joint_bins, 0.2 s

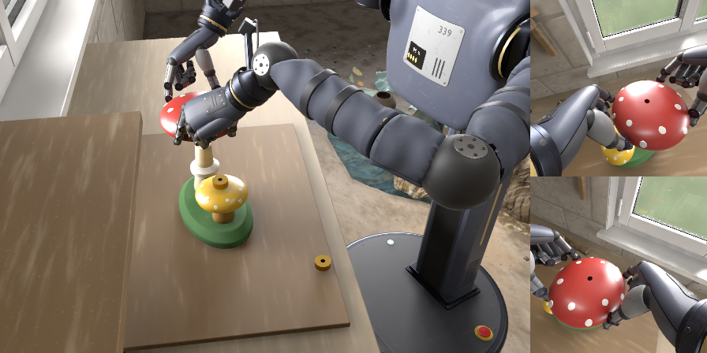R joints 91 66 -85 125 62 -65 88, 525 -201 221, 10 41 -91, 97 -26 -1, 60, tips 12 -6 125, 13 94 125, 6 45 63, -10 43 56, -22 42 51. L joints 88 21 -82 97 64 -61 74, 556 -87 220, -11 -41 -91, -96 26 0, 57, tips 12 1 125, 12 -97 126, 7 -45 63, -10 -43 56, -22 -41 51. Torso joints 622. Base. Camera 859 674 793, -38 -67 -64, -87 50 -1

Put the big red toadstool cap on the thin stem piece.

126 128 127 128 125 130 129 120 128 128 128 128 128 128 128 128 128 128 128 128 128 128 128 126 128 127 128 126 129 129 111 128 128 128 128 128 128 128 128 128 128 128 128 128 128 128 128 128 128 128
